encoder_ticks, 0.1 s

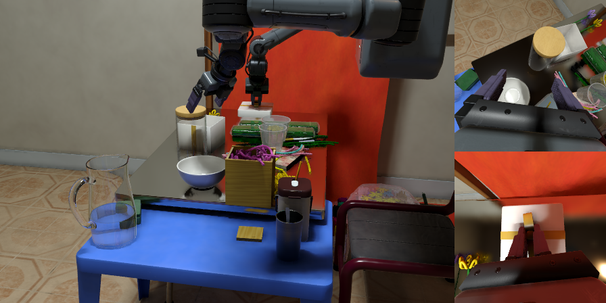R joints 77 70 -109 75 -56 -31 -3, 448 -682 572, 10 -55 -83, -99 -16 -1, 17. L joints 95 25 -105 112 -48 -27 -50, 508 -29 732, 48 -39 -79, -63 -77 0, 94. Torso joints 170. Base. Camera 172 1297 1105, 19 -92 -36, -98 -20 -1
2922,2839,807,2900,1405,1698,2018,17,3134,2330,848,3323,1504,1738,1484,94,170,0,0,2048

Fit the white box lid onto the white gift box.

2961,2876,823,3002,1379,1659,1988,11,3135,2331,848,3325,1503,1738,1484,94,169,0,0,2048
